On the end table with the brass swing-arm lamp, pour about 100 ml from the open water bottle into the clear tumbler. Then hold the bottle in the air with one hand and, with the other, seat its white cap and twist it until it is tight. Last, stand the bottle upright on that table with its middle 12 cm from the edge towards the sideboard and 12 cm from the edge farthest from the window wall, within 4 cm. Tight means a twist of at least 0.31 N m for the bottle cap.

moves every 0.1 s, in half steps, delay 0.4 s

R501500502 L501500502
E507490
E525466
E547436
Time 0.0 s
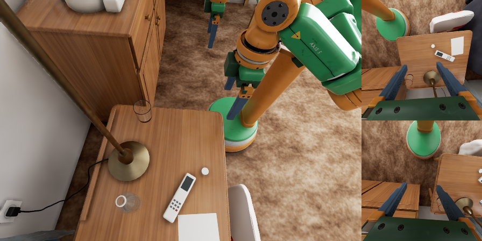C562 R532608399499600501494501400080e533554449 L534587312500600500493500400080e577550297

E561417
E560418
E543441
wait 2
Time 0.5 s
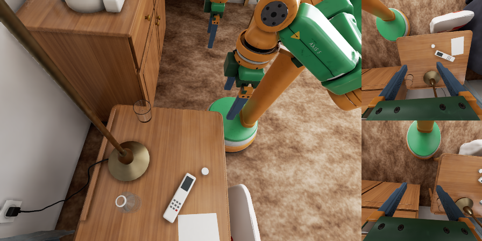C562 R532608399500600501494501400080e533554449 L534587312500600500493500400080e577550297

hold
hold
hold
hold
hold
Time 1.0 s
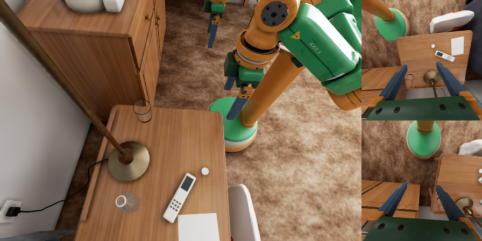C562 R532608399500600501494501400080e533554449 L534587312500600500493500400080e577550297

L497500498498496503500
L482504487498488511500
L460508470495476523500
L435512445492462535500e511524502
L417514422490452546500e512538503
L408512402485448554500e508544505
L405506389479446560500e506552509
L405500384474450561500e499560513
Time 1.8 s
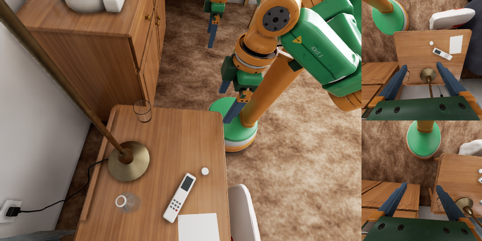C562 R532608399500600501494501400080e533554449 L529588308492600499503499400080e578551297

L408490395469458561500e487560518
R502500501 L409480415467470557500e479562522
L413470443465482552500e471558527
L416462471466492547500e467548527
L423458495468500539500e468538525
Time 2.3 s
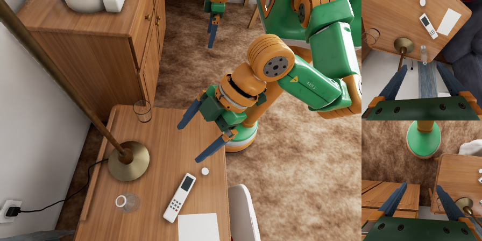C562 R532608399499600501494501400080e533554449 L505591282453584473549499413080e579563298

L437460510474504531500
L454466516479504522500
L475480513487504513500
L493490507
hold
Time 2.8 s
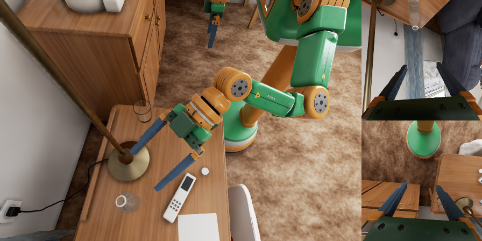C562 R532608399499600501494501400080e533554449 L483585267431547445563501422080e572575304

hold
L502498501
L502500501
R502506501 L502504501
R503512502e500512500 L503510502e500512500
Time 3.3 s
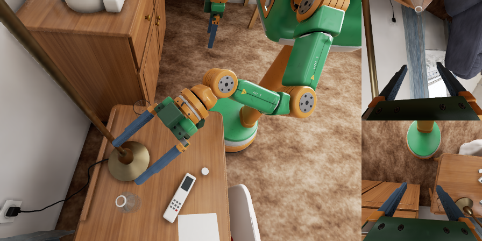C562 R532608399500600501494501400080e533554449 L476580269426534443561500421080e569578306

R503520502e500522500 L503518502e498522499
R501528503e500530500 L502526501e498530499
R502534501e501536498 L502534501e497536501
R502542501e501542498 L502540504e499542502
R502548501e500546500 L502546504e501544503
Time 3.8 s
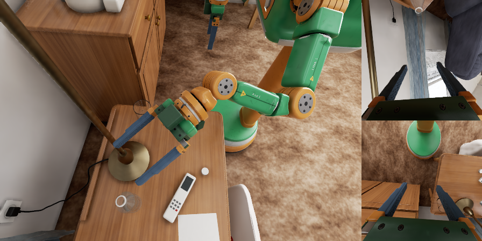C562 R532610399500600501494501400080e533555449 L476582269426534443561500421080e569579306

R502548501e500544500 L502548501e501544503
R502546501e500542500 L502544501e499542502
R502542501e500542500 L503540502e500542500
R501542503e500544500 L503542502e500542500
R501540503e500542500 L502538501e498540499
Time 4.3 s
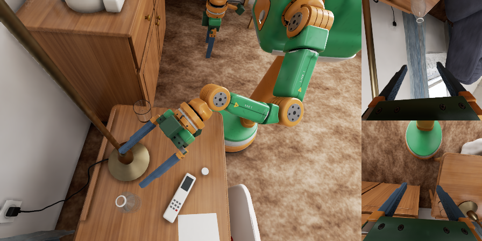C562 R532621399500600501494501400080e533565449 L476593269426534443561500421080e569589307

R502540501e500540500 L502538501e497542501
R502542501e499542497 L502540501e499542502
R502540501e501540498 L502538501e499540502
R502538501e500538500 L503538502e500538500
R503538502e500538500 L503536502e498540499
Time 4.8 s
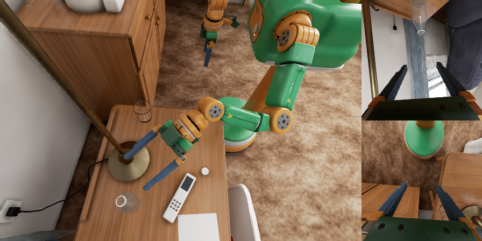C562 R532632399500600501494501400080e533577449 L476605269426534443561500421080e569600307

R503542502e500542500 L501540503e498542499
R502540501e501544498 L501540503e497542501
R502540501e499542497 L502538501e499540502
R502538501e500538500 L502536501e500540500
R502542501e500542500 L503540502e500542500
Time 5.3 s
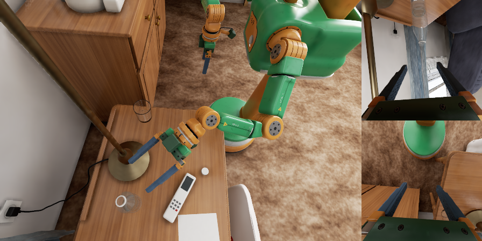C562 R532642399500600501494501400080e533587449 L476615269426534443561500421080e569611307

R502542501e500542500 L503540502e500542500
R502540501e500540500 L502538501e498540499
R502540501e500542500 L502540501e497542501
R502542501e500544500 L502542501e499544502
R502540501e500542500 L502540501e500542500
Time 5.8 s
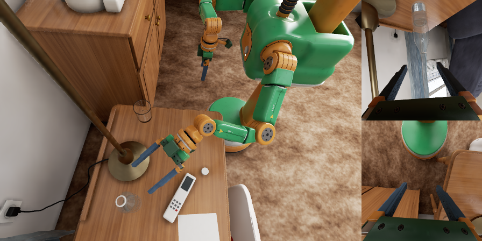C562 R532653399500600501494501400080e533599449 L476626269426534443561500421080e569622307

R502540501e500540500 L502538501e498540499
R500544500e500542500 L502542501e500542500
R499542502e500544500 L502540501e499542502
R501538503e500540500 L502538501e499540502
R502536501e500538500 L502534504e498538499
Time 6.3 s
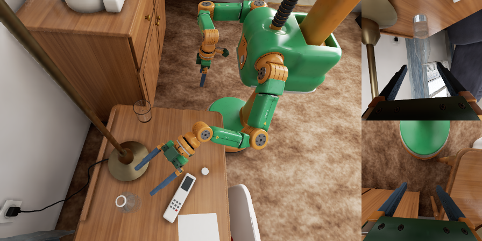C562 R532665399500600501494501400080e533610449 L476638269426534443561500421080e569634307

R502540501e498540499 L503538502e498540499
R502542501e500542500 L502542501e500542500
R502542501e500542500 L500540500e499542502
R502540501e500540500 L502538501e497540501
R502534501e498538499 L502532501e498538499
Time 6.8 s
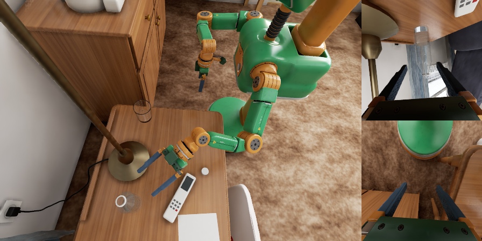C562 R532676399500600501494501400080e533621449 L476649269426534443561500421080e569645307

R502526501e499532497 L502524501e498534496
R502518501e499524497 L502516501e497524498
R502512501 L502510501e500512500
hold
hold
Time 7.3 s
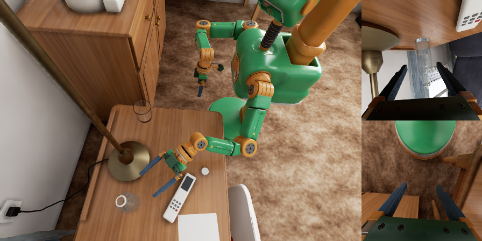C562 R532687399500600501494501400080e533632449 L476659269426534443561500421080e569655307

hold
L488510485
L473518467502500501500
R500500500 L460520458
L452520456
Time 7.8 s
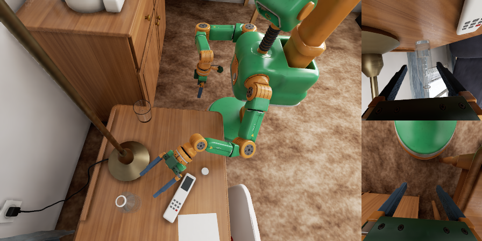C562 R532688399500600501494501400080e533635449 L476661269425534443561500421080e569659306

L448518456499500502500
L448516458499500502497
L456510465
L468504473
L485500486497500501500
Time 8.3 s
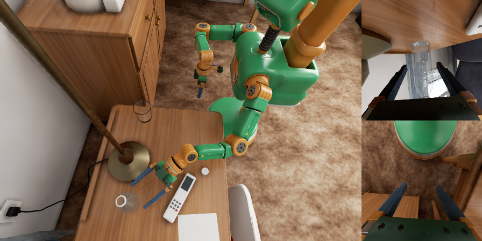C562 R532688399499600501494501400080e533635449 L466666259425535443561501421080e561657308

L497498498
L502498501500500500497
hold
L503498502500500500497
hold
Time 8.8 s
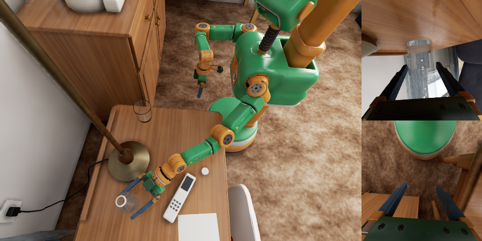C562 R532688399499600501494501400080e533635449 L457669252425534443561501421077e546648314

L503498502500500500497
hold
L502498501500500500497
hold
L502498504499500502497
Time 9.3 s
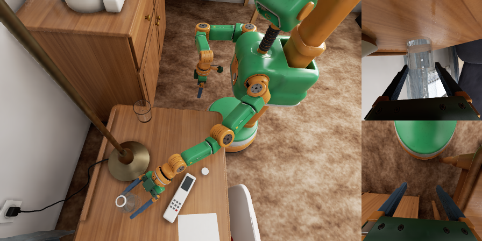C562 R532688399500600501494501400080e533635449 L457669252425534443561501420068e545648314

hold
L503500502500500500497
hold
L503500502500500500497
L503500502500500500497
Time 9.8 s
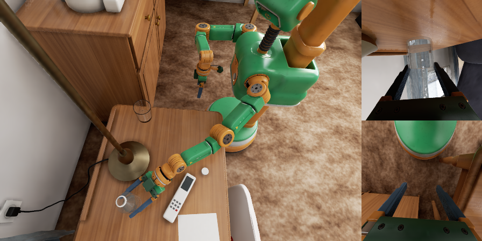C562 R532688399500600501494501400080e533635449 L457669252425534443561501420063e545647314

L503500502500500500497
L503500502500500500497
L502500501500500500497
L502500501500500500497
L503500502500500500497
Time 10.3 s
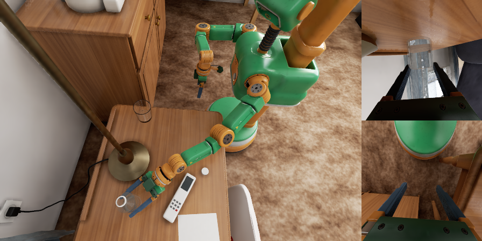C562 R532688399500600501494501400080e533635449 L457669252425534443561502420060e545648314

L503500502500500500497
L502500501500498500497
L502500501500498500497
hold
L502498504500502500497
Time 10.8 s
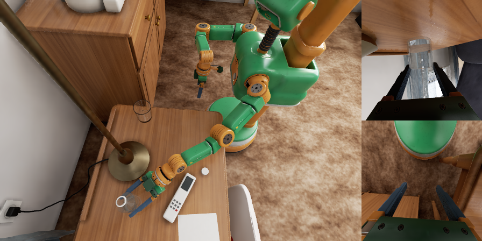C562 R532689399500600501494501400080e533635449 L457669252425534443561502420059e545648314

R502494501 L503492502
R502482501e500482500 L502482501500500500500e497480501
R501468503e500466500 L502464501500500500497e495462504
R501458503e500458500 L504452505e499456502
R502450501e499454497 L504444505e501456498
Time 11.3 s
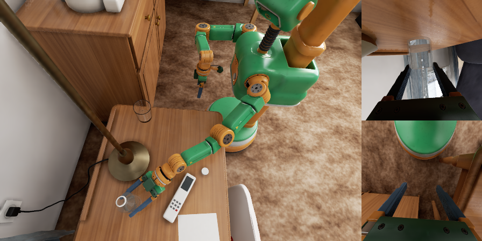C562 R532688399500600501494501400080e533635449 L457669252425534443561502420059e545648314

R502448501e499452497 L503444502e501456498
R502456501e499458497 L503452502497500501497e500458500
R502458501e501460498 L503454502e499458502
R502458501e501458498 L503454502500500500500e499456502
R502460501e500460500 L502458504e497458501
